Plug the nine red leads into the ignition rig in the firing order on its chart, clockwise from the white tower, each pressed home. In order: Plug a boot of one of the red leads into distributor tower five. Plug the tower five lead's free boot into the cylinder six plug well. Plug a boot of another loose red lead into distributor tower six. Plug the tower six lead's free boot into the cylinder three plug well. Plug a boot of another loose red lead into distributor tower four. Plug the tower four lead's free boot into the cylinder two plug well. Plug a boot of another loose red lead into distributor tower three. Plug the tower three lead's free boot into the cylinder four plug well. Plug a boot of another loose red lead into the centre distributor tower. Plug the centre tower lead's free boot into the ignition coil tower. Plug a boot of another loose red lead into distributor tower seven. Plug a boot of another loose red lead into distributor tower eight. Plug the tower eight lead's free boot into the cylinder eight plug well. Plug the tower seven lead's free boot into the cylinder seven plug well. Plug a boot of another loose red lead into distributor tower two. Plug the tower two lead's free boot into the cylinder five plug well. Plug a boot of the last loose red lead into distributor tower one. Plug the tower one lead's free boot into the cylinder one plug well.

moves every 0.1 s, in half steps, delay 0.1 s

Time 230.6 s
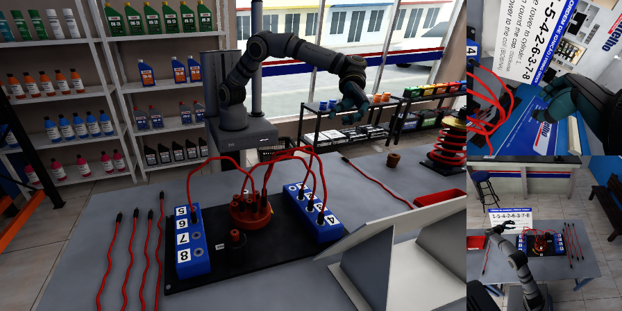C529 R565553382420540456548500412028t512519604i518560605m503560606e525514468

B493468500
B491460500
B490453501
B489447501
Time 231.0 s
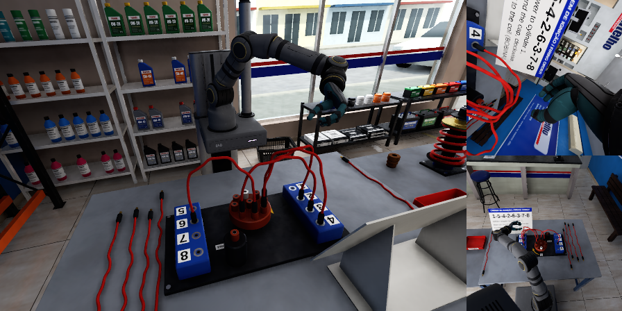C529 R549553382420540456548500412028t512519604i518560605m503560606e512514468

B488442500
B487438500
B487434501
B486432501
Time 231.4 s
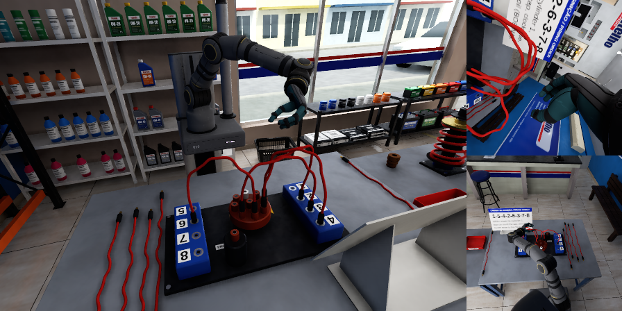C529 R523553381420540456548500412028t512519604i518560605m503560606e487514467

B486431500
B486430500
B486431501
B486433501
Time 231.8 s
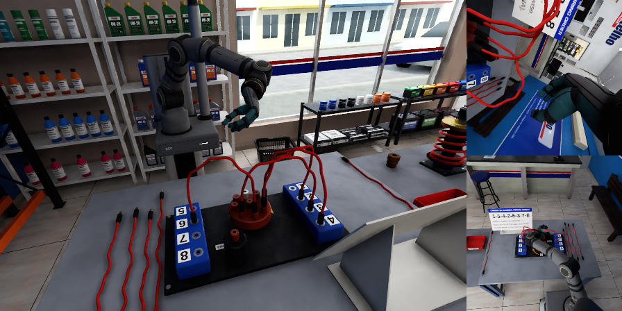C529 R493553380420540456548500412028t512519604i518560605m503560606e456514466

B486436500
B487439500
B489444501
B490450501
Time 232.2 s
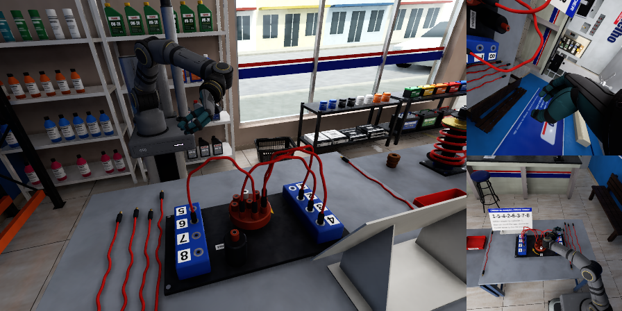C529 R465553380420541456548500412028t512519604i518560605m503560606e428514465

B491457500
B493464500
B494471500
B496479500
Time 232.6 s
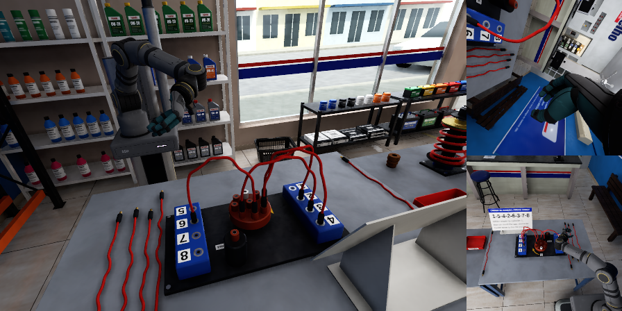C529 R447553379420541456548500412028t512519604i518560605m503560606e409514464

B497488500
hold
hold
hold
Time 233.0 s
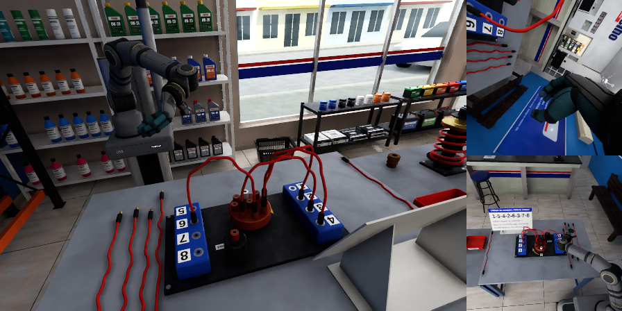C529 R442553379420541456548500412028t512519604i518560605m503560606e402514464

hold
hold
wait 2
R496500498
R489504491498502496500
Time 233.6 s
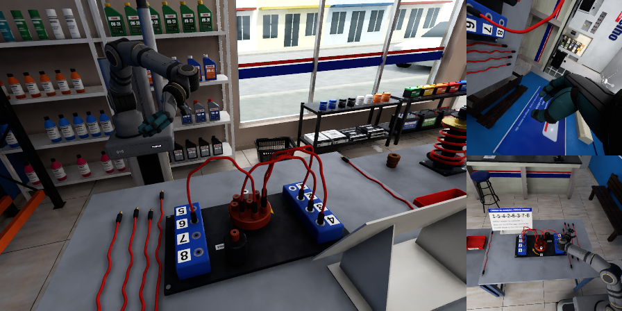C529 R443553379420541456548500412028t512519604i518560605m503560606e402514464

R478512480495506489500
R465520466492510483500
R451530454490512477500
R434538442487516470500
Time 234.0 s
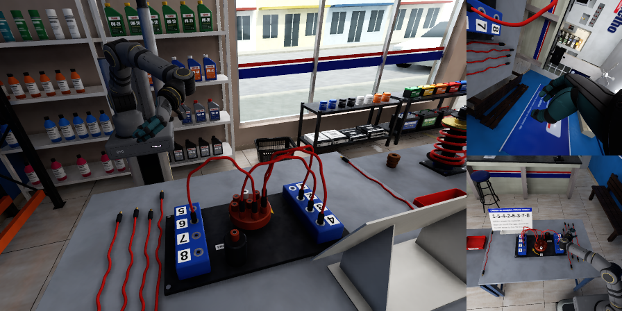C529 R439556375421545458544494410028t512519604i518560605m503560606e402514463

R417546435484518464500
R399554431482522458500
R381564429481526452500
R363572431480530445500e464506476
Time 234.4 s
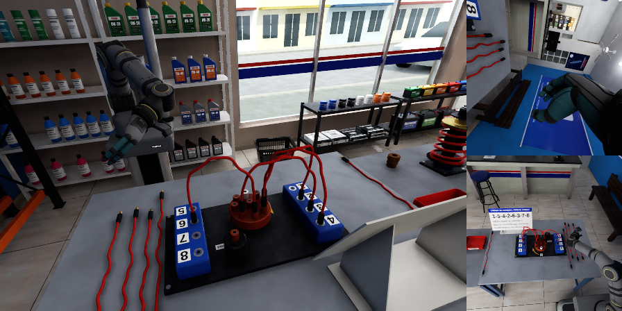C529 R423565363428559462529476407028t512519604i518560605m503560606e397515459

R344580437480534442500e460506476
R327584447479538435500
R317592460480540429500
R364600471490520426500
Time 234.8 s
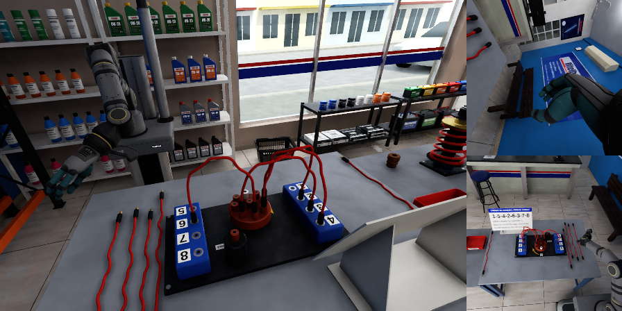C529 R394581351447579467495459409028t512519604i518560605m503560606e389516454

R484598482507476432500
R610582504522428442500e455508487
R688560531529398453500e459510487
R704536548528384465500
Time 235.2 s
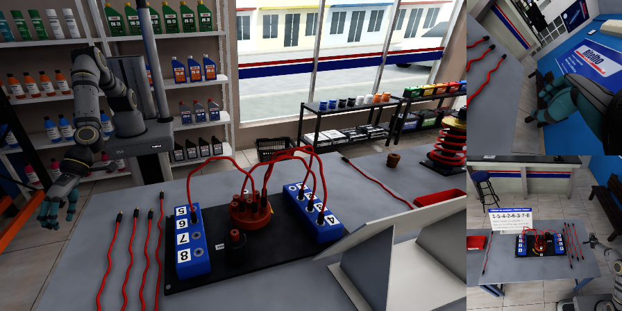C529 R396599349490594469498468405028t512519604i518560605m503560606e380518451

R691516557523380476500
R660504566520380486500e473540467
R619498573517384494500e474546465
R568498574512392499500e467552466
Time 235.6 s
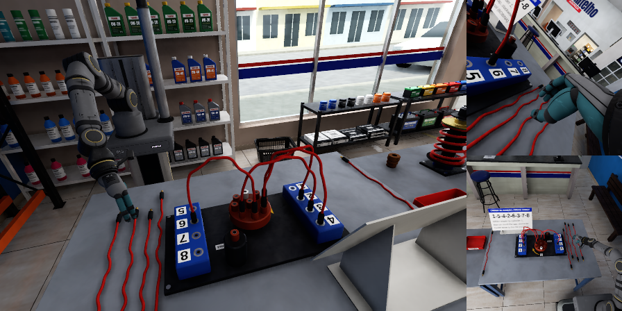C529 R430603361519597489561479424028t512519604i518560605m503560606e375522446

R520496560506400505500e465556468
R477494542499408506500e463558472
R445494526497418508500e463560474
R422498516497430510500e464558480
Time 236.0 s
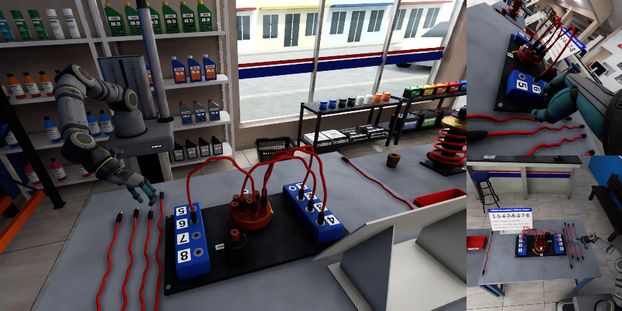C529 R433603372517598505595484473028t512519604i518560605m503560606e368532441

R408500510497442512500e467550486
R405502508499454510500e469546489
R407504506501462510500e477538493
R417504505501470508500e478534496
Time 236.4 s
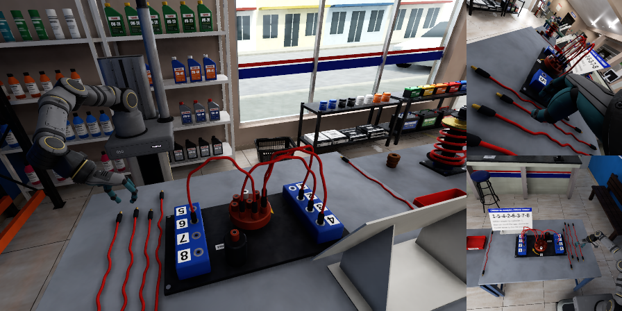C529 R415604375508599509599491508028t512519604i518560605m503560606e362541438

R431504505501478508500e484526496
R447502504501484506500e488520499
R466500502
hold
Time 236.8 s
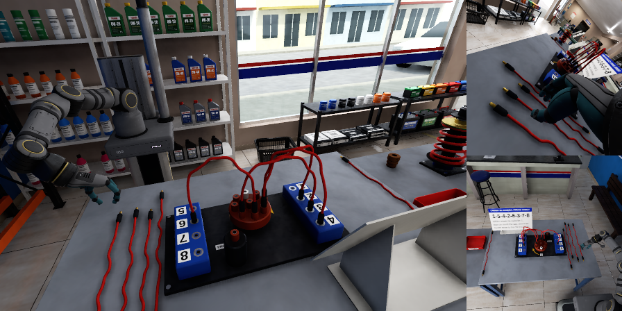C529 R403604376502599511598496521028t512519604i518560605m503560606e358546437

R496500500500498500500
hold
hold
R500498500
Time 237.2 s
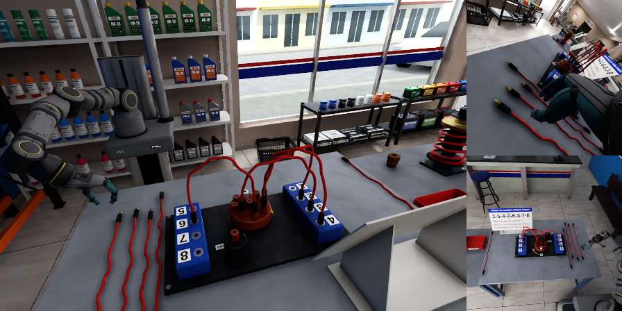C529 R401605376502599511597496522028t512519604i518560605m503560606e358547437

R500500500
R500526500
R500558500
R502584500
R502588500
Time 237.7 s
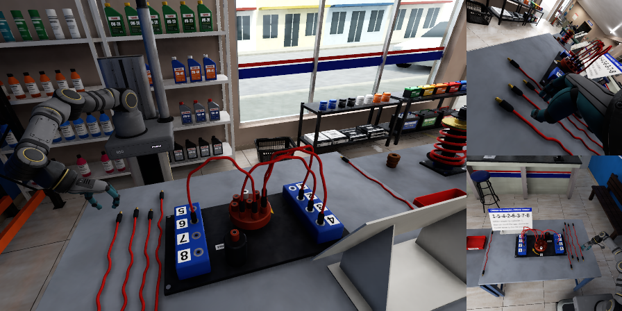C529 R402611376502599511597496522028t512519604i518560605m503560606e358549436

R500566502
hold
R498508500
hold
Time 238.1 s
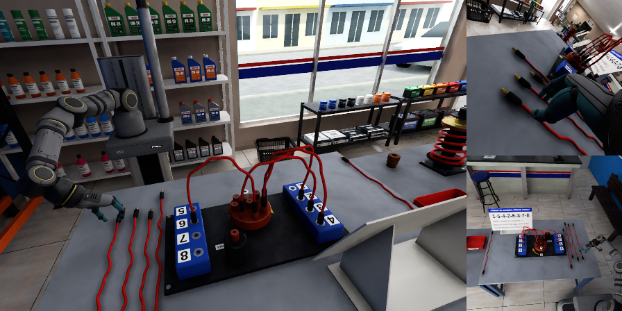C529 R402622376502599511597496522028t512519604i518560605m503560606e358555435

hold
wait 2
R494510519
R490524537500498500500
R484536551502496500500
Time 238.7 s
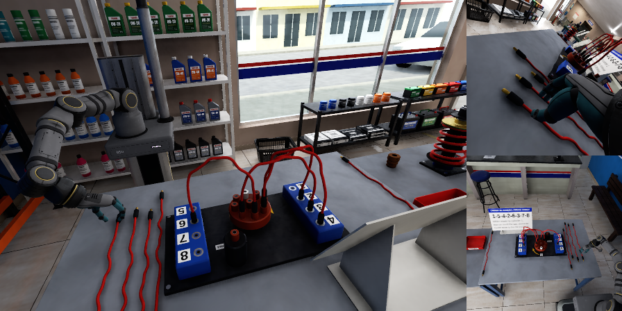C529 R401623378502599511597496522028t512519604i518560605m503560606e357555436

R487542549
R490540537
R495536524500498500500
R499522512
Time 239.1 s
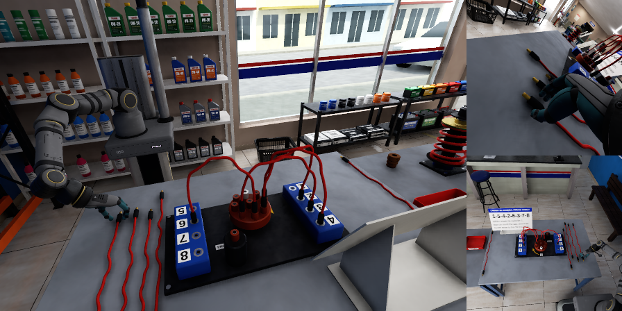C529 R399631386501599512597496524028t512519604i518560605m503560606e350553438

R500510504
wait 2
R500502500
R500500500t501502500i500498500m500497499
Rt501504500i500495500m500494500
hold
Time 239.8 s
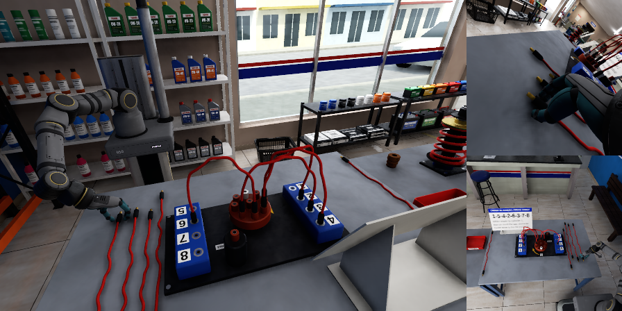C529 R399632387501599511597496525027t512519604i518559605m503559605e350553438

Rt501504500i500495500m500495500
Rt500504500i500495500m500495500
Rt500504500i500495500m500495500
Ri500495500m500495500
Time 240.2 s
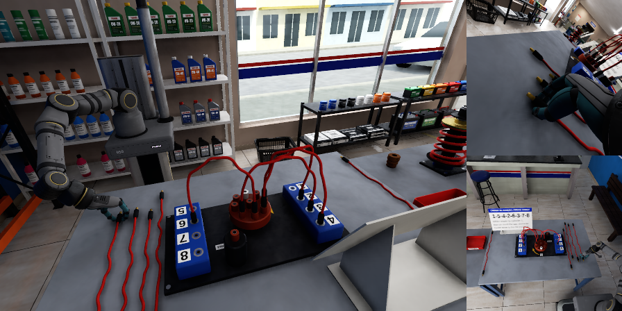C529 R399632387501599511597496525016t513524604i518552605m503552605e350553438

Rt500499500i500497500m500498500
Rt501508498i500495498m500498499
R498500500t502518494i499490496m501496498
Rt503525490i499487494m501493496
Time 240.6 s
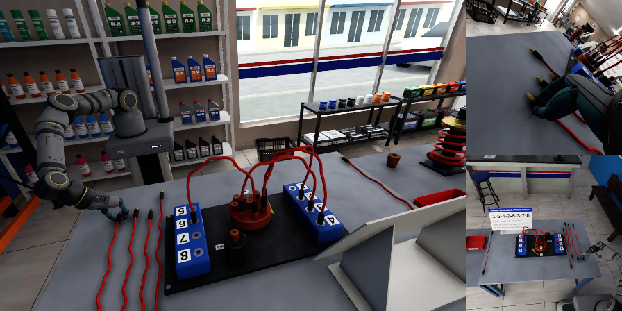C529 R399632387501599511597496525012t513525604i518549605m503550605e350553438

Rt502523491
Ri499485494m500492496
Rm500492497
hold
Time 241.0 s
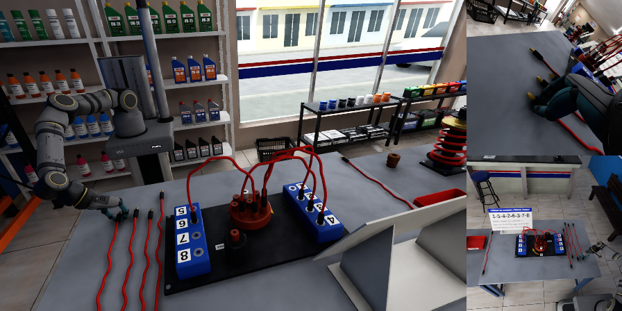C529 R399632387501599511597496525010t513527604i517549605m504550605e350553438

hold
R504472500501502490500
R510446503500504480500
R519424506497506470500
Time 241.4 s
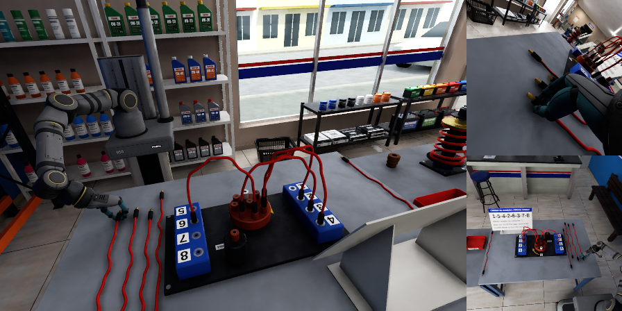C529 R399630387505599512597492524010t513527604i517549605m504550605e349553439

R529418511496508463500
R537420512492508459500
R543424515491510457500e446502532
R549430515487510456500
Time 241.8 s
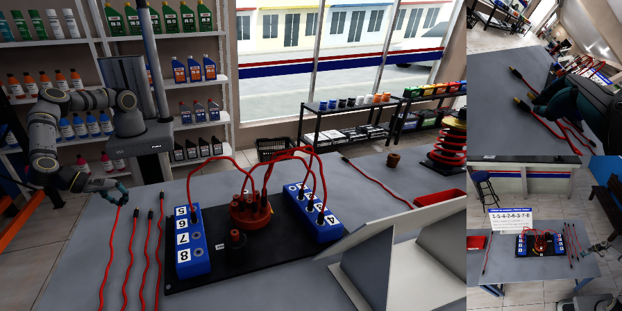C529 R406615389528596507594471520010t513527604i517549605m504550605e342549443

R550432518485510456500
R554434518482508458500
R556434518482508460500
R558432518480508462500
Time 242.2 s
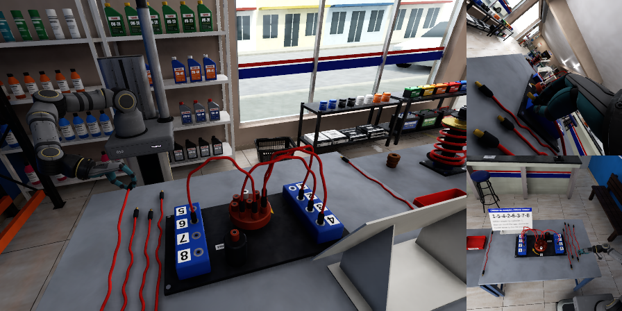C529 R416602391553585496584449519010t513527604i517549605m504550605e332551449

R560428519476508461500
R564424521474508463500
R566420521472508465500
R570414522469508468500
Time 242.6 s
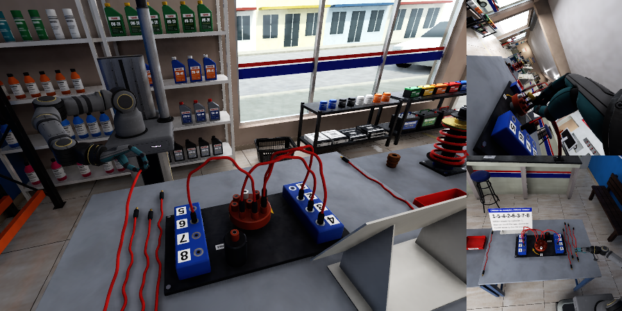C529 R429588395571568481571433524010t513527604i517549605m504549605e327557453

R572410524467508470500
R574406524465510474500
R576404524462510478500
R578402523462506482500
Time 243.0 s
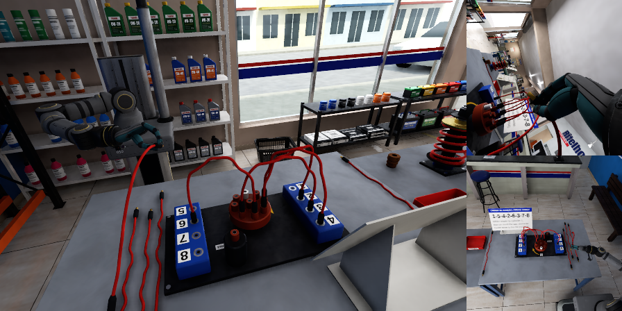C529 R443570398579549464560428535010t513527604i517549605m504549605e327564452

R578402523462500484500
R576400522463494486500
R576400524463492490500
R576402526462496494500
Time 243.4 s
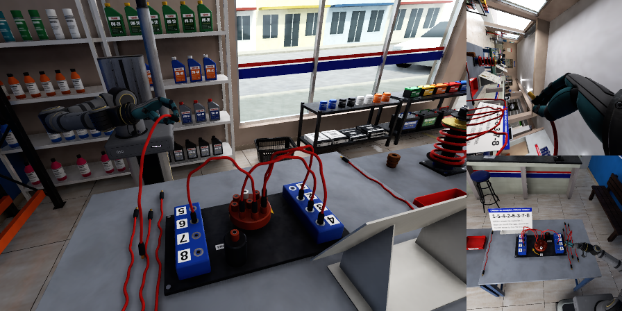C529 R457551402583531454553433552010t514527604i517550605m504549605e335565446

R575406530462502496500
R569420536468516497500
R556438536474528499500
R540464537482538500500t499522491
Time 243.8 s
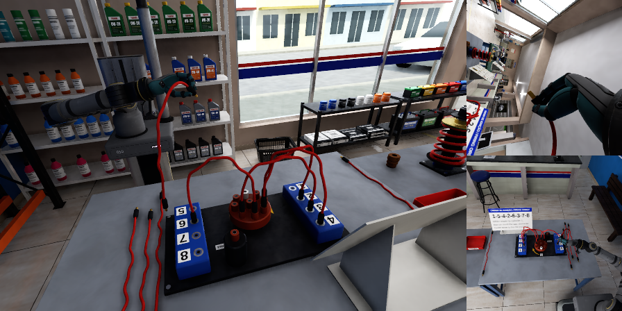C529 R471534408582518445555445563010t515527604i517550605m504548605e345557440

R527486533490542501500
R517512530494544501500e515450506
R513534528496546502500
R513564526498546502500
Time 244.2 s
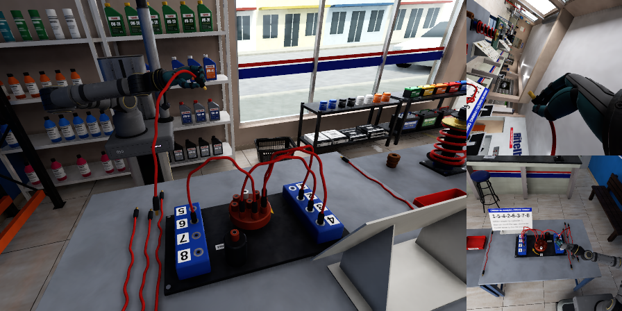C529 R476532413564514425570450550010t514527604i517550605m504548605e348546441

R512590523498544502500t498522492e551508479
R510612519498538504500e555536472
R509624513497532506500
R511628505495526510500
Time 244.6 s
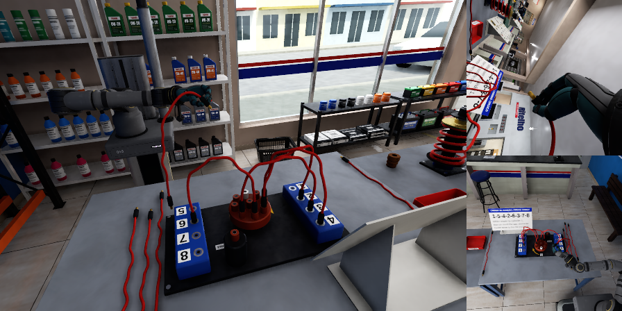C529 R477550417542514410582452531010t514527604i517550605m504549605e356546437

R514628500494522517500e558542482
R517624490491516527500
R520616480488512535500
R530604465488508539500e553508496
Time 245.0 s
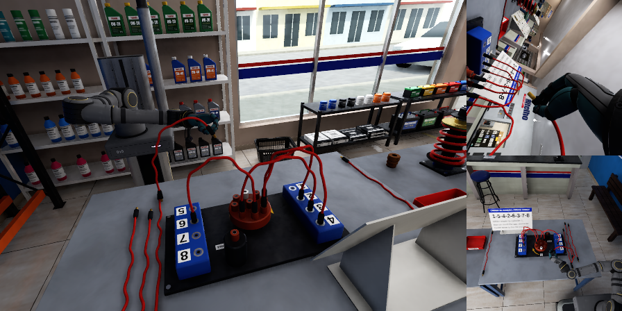C529 R480573416529513405590464522010t513527604i517550605m504549605e367554434

R540592450487506541500
R552578431490506537500
R563562416493506529500e572512506
R572546407496506522500e577520510
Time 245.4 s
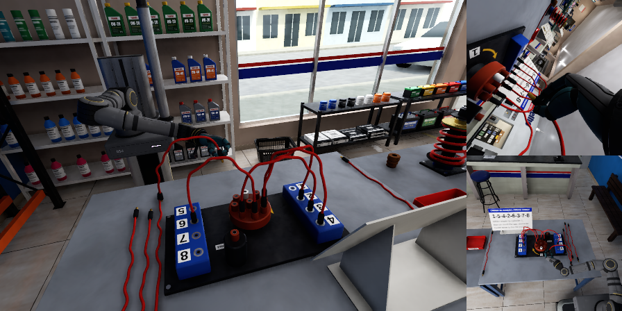C529 R488590406521511403597488520010t512526604i517549605m504549605e379555434

R575534404498506516500e583528515
R571528405499504512500e580530519
R562526410499504508500e576532524
R549524423
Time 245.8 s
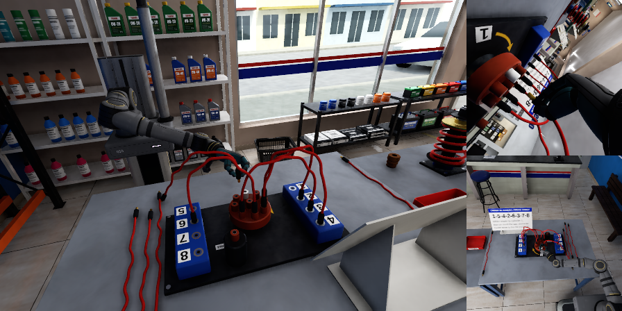C529 R502597388516511402599499516010t512526604i517549605m504549605e394560436

R535518439
R518508464502500500500
hold
hold
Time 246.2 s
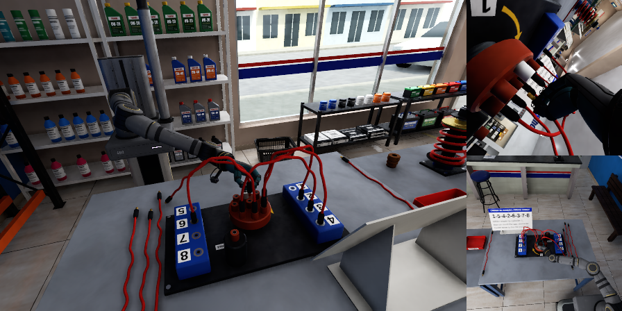C529 R508601378515510402599501515010t512526604i517549605m504549605e404565440

hold
hold
hold
hold
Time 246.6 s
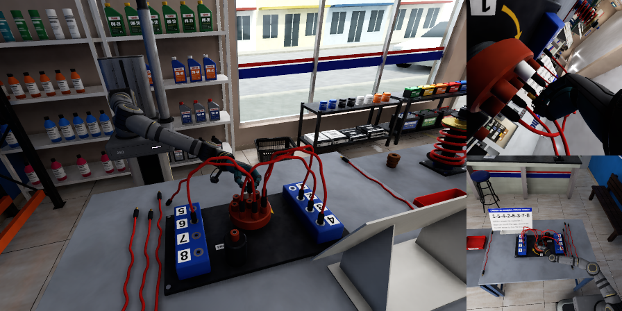C529 R508601378515511402599500515010t512526604i517549605m504549605e404565441

hold
hold
hold
R496498500
